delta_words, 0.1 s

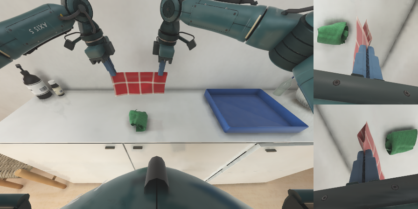R 18 206 428, -15 98 15, -1 15 -99, 2. L -188 206 424, 15 98 15, 0 -15 99, 2. Base. Head 0 43. Camera 439, 0 68 73, 100 0 0

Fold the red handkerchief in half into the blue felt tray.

R right 1 close 2 L right 0 tipaway 0 open 3 B500468500
